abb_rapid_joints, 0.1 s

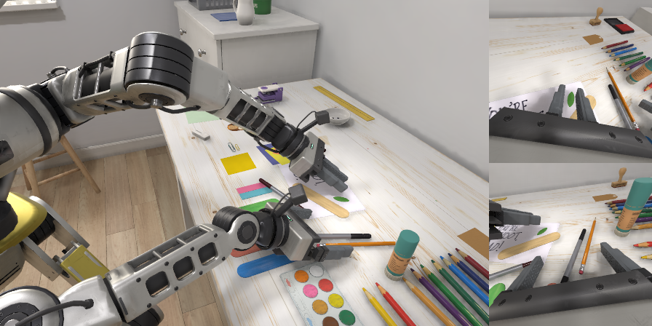R joints 67 -20 -76 45 -146 30 24, 574 285 20, 59 67 -45, 78 -62 9, 110. L joints 115 -11 132 101 -40 -51 66, 578 420 45, 81 11 -58, 14 -99 0, 21. Torso joints 224. Camera 607 -163 488, -34 74 -58, 91 41 -1
T_ROB_R: MoveAbsJ [67.4,-20.1,-76.3,45.1,-146.3,29.5,23.7], vmax, fine, tool0;
T_ROB_R: g_MoveTo 110.0;
T_ROB_L: MoveAbsJ [114.7,-10.6,132.4,100.8,-40.0,-50.9,66.0], vmax, fine, tool0;
T_ROB_L: g_MoveTo 21.3;
Set_torso [223.6];

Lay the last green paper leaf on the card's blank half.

T_ROB_R: MoveAbsJ [67.4,-20.3,-76.5,44.6,-146.3,29.7,23.4], vmax, fine, tool0;
T_ROB_L: MoveAbsJ [116.4,-8.0,129.8,104.2,-41.6,-53.7,65.3], vmax, fine, tool0;
T_ROB_L: g_MoveTo 61.3;
